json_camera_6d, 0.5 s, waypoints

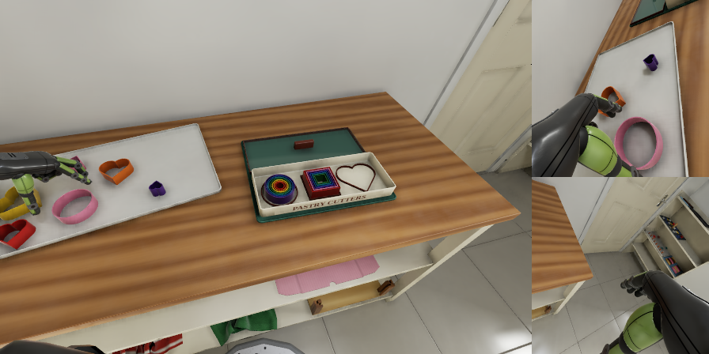R 529 58 278, 0 66 75, 63 -59 51, 96, tips 15 -12 123, 21 106 124, 4 106 125, -13 107 122, -28 104 102. L -469 38 563, 0 67 74, -57 61 -55, 96, tips 15 9 124, 24 -102 125, 7 -102 125, -10 -40 66, -21 -39 60. Base. Head 10 48. Camera 517, 0 -67 -75
{"right": {"position": [0.529, 0.058, 0.278], "rotation": [-0.777, -0.472, 0.416, 0.630, -0.585, 0.511], "gripper": 0.096, "thumb": [0.015, -0.012, 0.123], "index": [0.021, 0.106, 0.124], "middle": [0.004, 0.106, 0.125], "ring": [-0.013, 0.107, 0.122], "little": [-0.028, 0.104, 0.102]}, "left": {"position": [-0.469, 0.038, 0.563], "rotation": [0.821, 0.425, -0.381, -0.571, 0.607, -0.553], "gripper": 0.096, "thumb": [0.015, 0.009, 0.124], "index": [0.024, -0.102, 0.125], "middle": [0.007, -0.102, 0.125], "ring": [-0.010, -0.040, 0.066], "little": [-0.021, -0.039, 0.060]}, "base": [0.000, 0.000, 0.000], "head": [0.174, 0.842]}

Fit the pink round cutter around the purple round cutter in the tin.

{"right": {"position": [0.529, 0.058, 0.278], "rotation": [-0.777, -0.472, 0.416, 0.629, -0.585, 0.512], "gripper": 0.096, "thumb": [0.015, -0.012, 0.123], "index": [0.021, 0.106, 0.124], "middle": [0.004, 0.106, 0.125], "ring": [-0.013, 0.107, 0.122], "little": [-0.028, 0.104, 0.102]}, "left": {"position": [-0.468, 0.059, 0.593], "rotation": [0.823, 0.424, -0.379, -0.569, 0.608, -0.554], "gripper": 0.096, "thumb": [0.015, 0.009, 0.124], "index": [0.024, -0.102, 0.126], "middle": [0.007, -0.102, 0.125], "ring": [-0.010, -0.041, 0.066], "little": [-0.021, -0.039, 0.059]}, "base": [0.000, 0.000, 0.000], "head": [0.174, 0.842]}
